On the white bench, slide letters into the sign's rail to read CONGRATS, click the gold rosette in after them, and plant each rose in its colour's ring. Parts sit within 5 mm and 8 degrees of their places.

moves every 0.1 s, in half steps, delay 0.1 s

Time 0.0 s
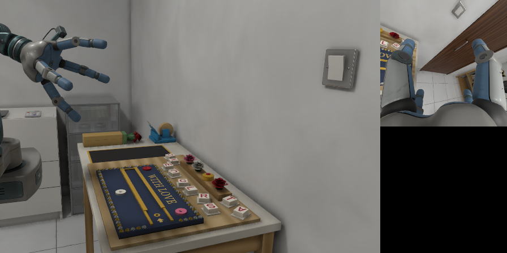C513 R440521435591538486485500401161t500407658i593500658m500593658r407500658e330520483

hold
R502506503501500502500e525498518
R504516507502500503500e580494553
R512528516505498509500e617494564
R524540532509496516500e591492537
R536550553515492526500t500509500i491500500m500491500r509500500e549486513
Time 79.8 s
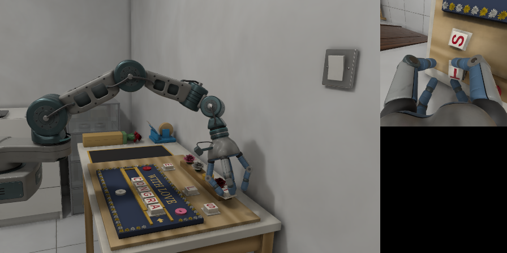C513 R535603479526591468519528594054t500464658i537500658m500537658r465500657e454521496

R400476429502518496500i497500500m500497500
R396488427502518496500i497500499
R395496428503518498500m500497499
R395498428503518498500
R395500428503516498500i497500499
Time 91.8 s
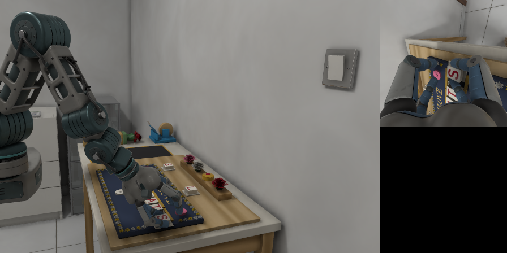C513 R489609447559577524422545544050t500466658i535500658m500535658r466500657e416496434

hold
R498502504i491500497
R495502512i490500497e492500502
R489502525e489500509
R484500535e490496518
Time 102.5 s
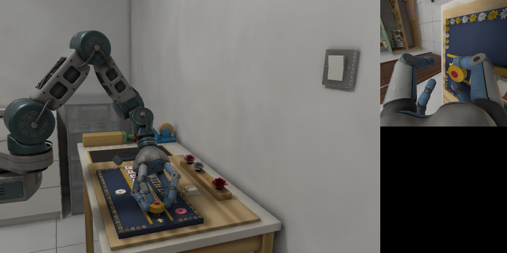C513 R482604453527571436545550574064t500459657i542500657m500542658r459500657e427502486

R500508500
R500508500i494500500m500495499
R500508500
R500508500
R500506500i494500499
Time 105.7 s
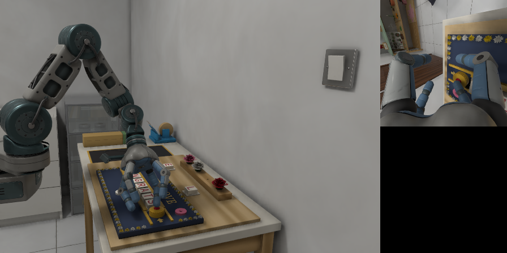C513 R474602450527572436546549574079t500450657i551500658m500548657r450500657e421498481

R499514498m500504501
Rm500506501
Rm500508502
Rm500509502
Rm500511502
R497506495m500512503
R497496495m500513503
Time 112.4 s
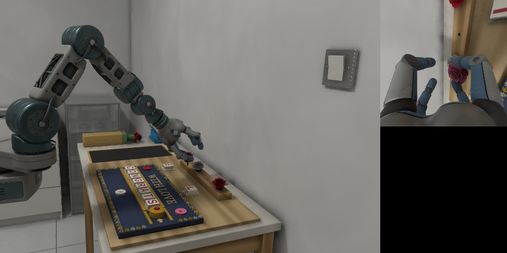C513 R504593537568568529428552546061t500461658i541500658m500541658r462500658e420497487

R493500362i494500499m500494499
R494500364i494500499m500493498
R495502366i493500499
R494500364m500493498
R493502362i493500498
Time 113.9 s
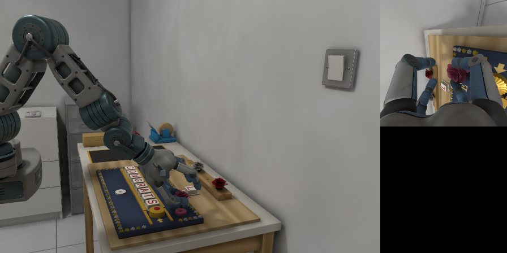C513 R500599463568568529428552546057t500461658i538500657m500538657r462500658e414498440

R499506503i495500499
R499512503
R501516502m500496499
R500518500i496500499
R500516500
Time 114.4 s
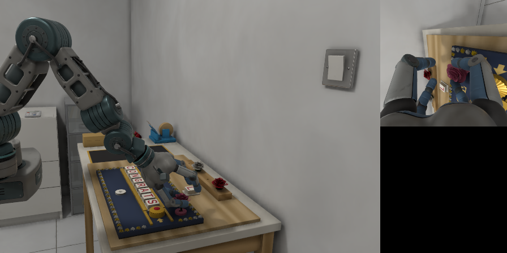C513 R501601463567568529428552546057t500461658i538500657m500537657r462500658e415499440

R500514500
R500508500m500497499
R500506500
Ri497500499
Rm500497500
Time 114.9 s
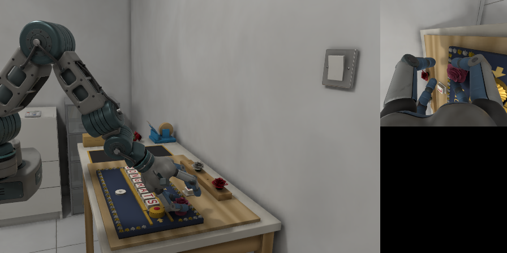C513 R500604463567568529428552546058t500461658i538500657m500538657r462500658e417500440

hold
hold
Rm500497499
Rt500496500i502500500m500501499r496500500
R501496502m500502499
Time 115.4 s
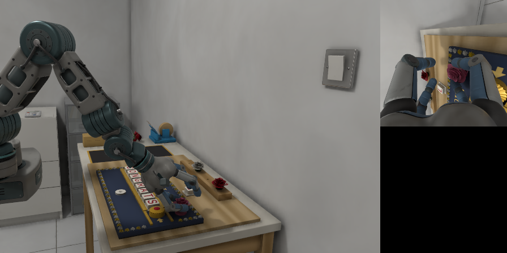C513 R500604463567568529428552546058t500461658i538500657m500538658r462500658e418500440

R504494502t500492500i509500500m500508499r491500500
R505494501i509500500m500509500
R505494501t500492500i511500500m500511500r491500500
R505492504t500493500i509500500m500509501r492500500
R504492502i506500500m500506500
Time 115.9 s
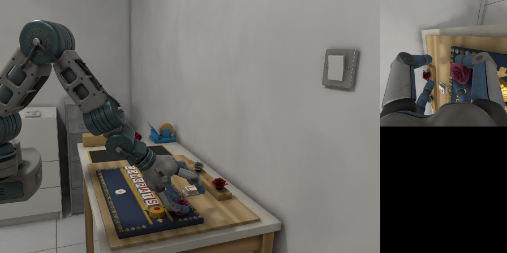C513 R502603464568568529428552546080t500450658i550500657m500549657r451500658e417500440

hold
Ri501500500m500501500
hold
R501500502
hold
R500498500
R500486500
R498472501
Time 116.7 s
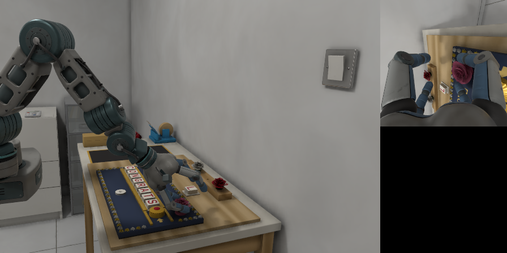C513 R502602464567568529428552546088t500447658i553500657m500554657r447500658e417499441

R500458507509508504500
R503448517519516509500
R506456529535530516500
R506470538548542523500
R507484543554546529500
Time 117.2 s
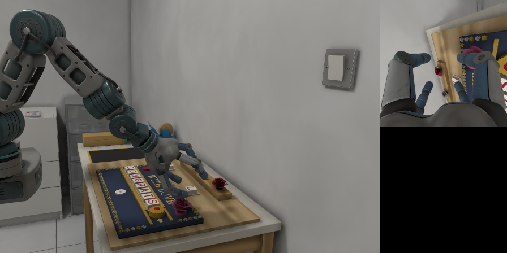C513 R503591468567568531434535566088t500447658i553500657m500554657r447500658e411494442

R508490544554548529500
R509492546554548529500
R507494547553548531500
R506496545553548531500
R506496545552550532500
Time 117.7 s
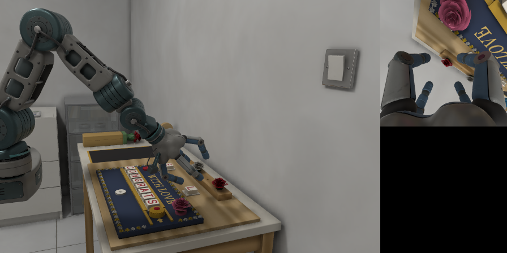C513 R504588481563569536469480593088t500447658i553500657m500554657r447500658e414493448

R509498546552550532500
R509498546550550533500e513504518
R507498547550548533500
R506496545550548533500
R508498549549550536500
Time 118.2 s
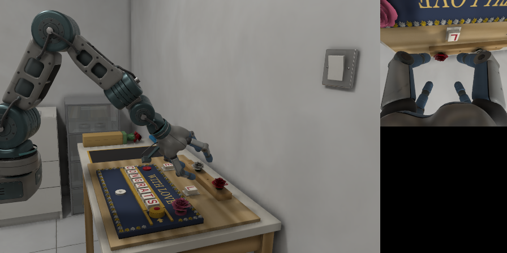C513 R506588493559569541522437575088t500447658i553500657m500554657r447500658e417493454

R508500549547550537500
R508500549547550537500
R508498549546550538500
R508498549546550538500
R506498550546550538500
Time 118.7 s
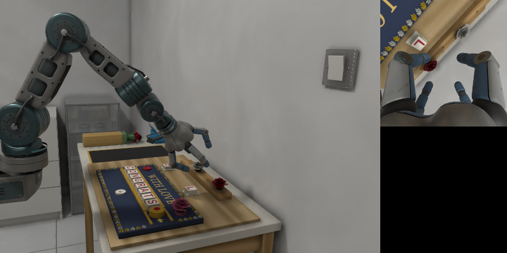C513 R508588506555570545569432522088t500447658i553500657m500554657r447500658e422493461

R506500550545550541500
R507500552543550542500
R508500553542550540500
R508500553541550541500
R508500553542550543500
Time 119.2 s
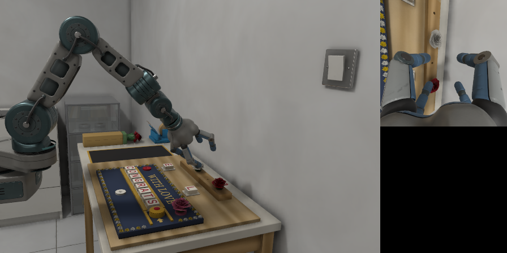C513 R510588520550571549586465462088t500447658i553500657m500554657r447500658e426494469

R508500553540550544500
R509500555540550544500
R508502558538552545500
R510504559537552543500
R510506564535550544500
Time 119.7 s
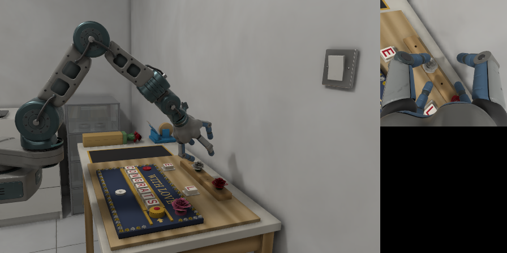C513 R512588535545572553561519423088t500447658i553500657m500554657r447500658e431496478

R509512562531544540500
R508520558525536531500
R506528541515522517500
R503532521506508506500
R501524506
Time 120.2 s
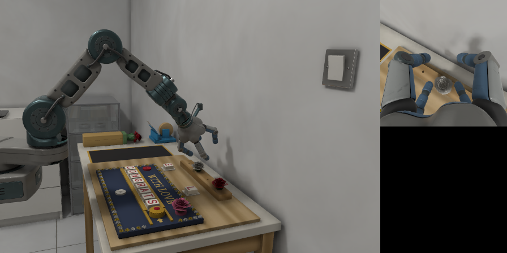C513 R514593549542572555526549417088t500447658i553500657m500554657r447500658e437501489

R501514502
hold
hold
hold
R498510497
R498520497
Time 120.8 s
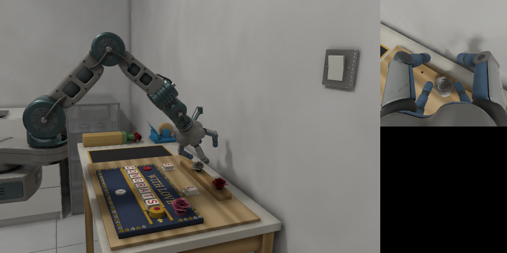C513 R514596550542572555526549417088t500447658i553500657m500554657r447500658e439502490

R501528497501502502500
R501528497
R500522500500500500500
R498514501t500506500i494500500m500494500r506500500
R497508499t500512500i488500500m500488500r512500500
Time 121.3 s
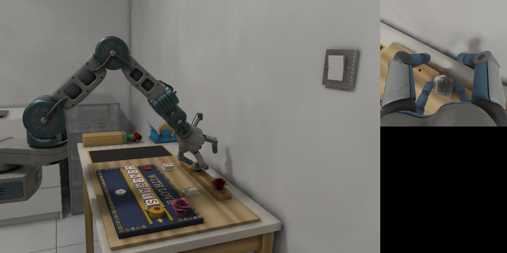C513 R514602549542572555525549417088t500447658i553500657m500554657r447500658e442505491

R496508498t500512500i488500500m500488500r512500500
R497506495t500501500i498500500m500498500r502500500
R497506495t500505498i490500497m500489497r512500496
R496506493t500515494i476500491m500474491r527500490
R496508493t500525490i462500483m500460482r540500482
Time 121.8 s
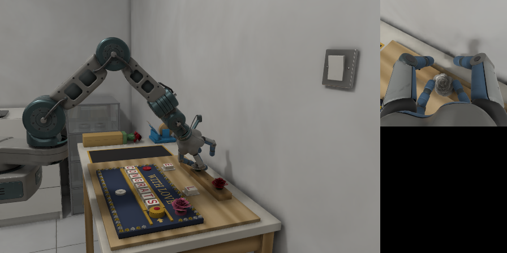C513 R514604548542572555526549417069t500457657i542500657m500545657r456500658e442506490

Rt500521491i468500484m500458480r542500480
Rt500507497i488500494m500466485r534500485
Rt500481509i528500513m500501502r498500502
Ri532500516m500504504r495500504
Rm500505504r493500504
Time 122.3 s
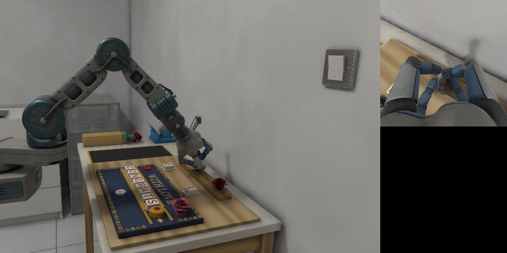C513 R513605548542572555526549417039t500476651i513500647m500534655r466500655e443506490

Rm500503502
Rm500501500r499500500
R500494500m500499499r501500499
R500482500
R495468496
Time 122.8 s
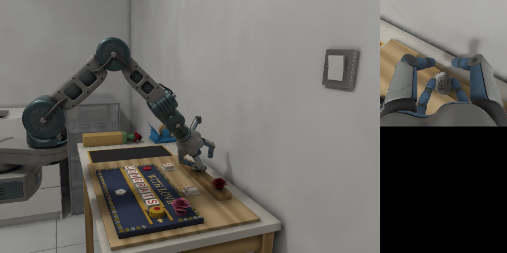C513 R513604548542572555526549417059t500461657i538500658m500540658r460500658e442506490

R483452487r502500499
R463448469m500498499
R432464445r503500499e442456448
R410482426m500497499
R402492416m500496499r504500499
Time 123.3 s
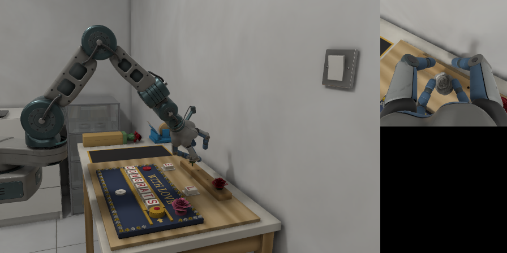C513 R505594541542572555526549417061t500461657i538500658m500541658r459500658e432497483

R400498417m500495499r505500499
R400502417m500495498
R404500420m500494498r506500499e433478433
R411500427e433486430
R417502430m500494499r506500499e433492426
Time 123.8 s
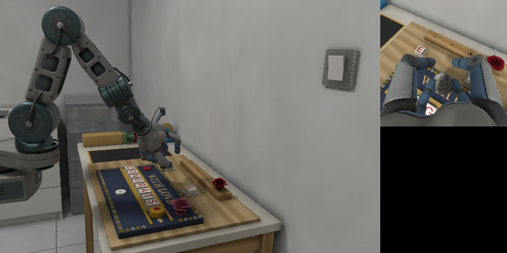C513 R479593519543572555526549417060t500461657i538500658m500540657r460500658e414488467

R416504429r506500499e429498419
R411504425r506500499e422500418
R414504430r506500499e424502431
R423510441m500494499r506500499e437504449
R445520458e466508469
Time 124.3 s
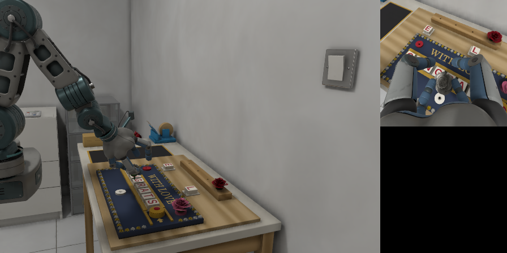C513 R456593500543572555525549417059t500461657i538500658m500539657r461500658e394487447

R471528475e493516483
R489526490
R496516498r506500498
R500508500
hold
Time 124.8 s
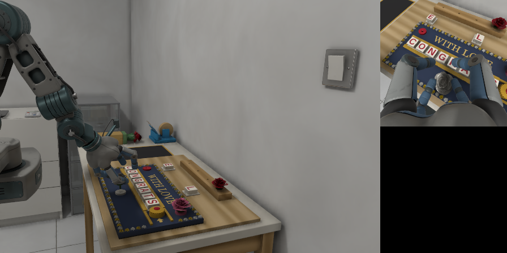C513 R448599494542572555526549417058t500461657i538500658m500538657r462500658e391490443

hold
hold
R503502501m500496499r504500499
Re496508498
R503504501
